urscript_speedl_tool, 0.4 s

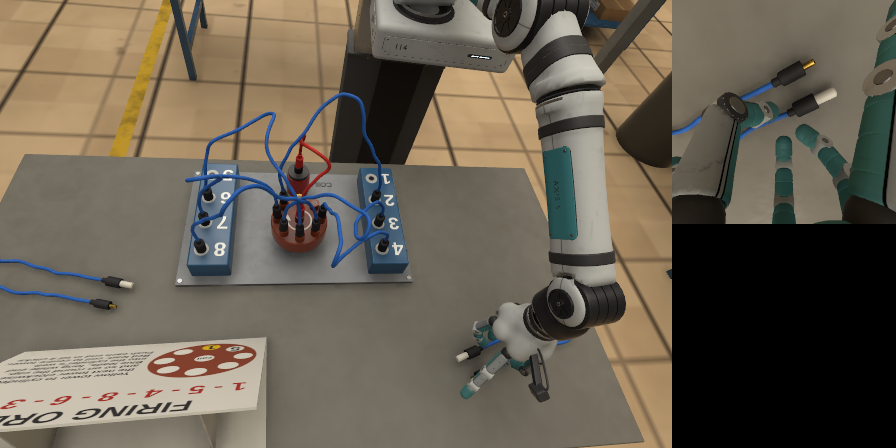R 389 685 183, 0 100 0, -48 0 88, 26, tips 0 -22 146, 111 -36 131, 12 17 146, -12 17 146, -112 -36 130. Base. Camera 1537, 10 84 54, 99 -12 0

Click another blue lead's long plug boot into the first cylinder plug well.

speedl(in_tool([0.005, 0.001, -0.001, 0.00, 0.00, 0.00]), a=5)
rq_move(207)
set_thumb([0.000, 0.000, 0.000])
set_index([0.000, 0.000, 0.000])
set_middle([0.000, 0.000, 0.000])
set_ring([0.000, 0.000, 0.000])
set_little([0.004, -0.001, 0.001])
set_base([0.000, 0.000, 0.000])
